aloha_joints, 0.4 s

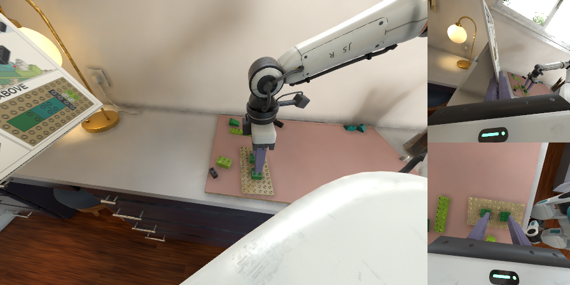R joints -28 130 24 130 -68 70 -1, 315 -304 72, -9 -12 -99, -80 60 0, 53. L joints 106 121 -65 123 153 -64 -7, 316 329 385, 66 -72 -22, -56 -66 50, 3. Torso joints 268. Base. Camera 140 -41 439, 61 -36 -71, -50 -86 0
[1.846, 2.116, -1.139, 2.143, 2.674, -1.112, -0.118, 0.02, -0.488, 2.270, 0.422, 2.275, -1.178, 1.222, -0.011, 0.42, 0.268, 0.000, 0.000, 0.000]

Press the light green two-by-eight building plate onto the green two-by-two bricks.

[1.855, 2.123, -1.152, 2.147, 2.682, -1.102, -0.131, 0.00, -0.594, 2.239, 0.426, 1.940, -1.147, 1.227, -0.249, 0.42, 0.268, 0.000, 0.000, 0.000]
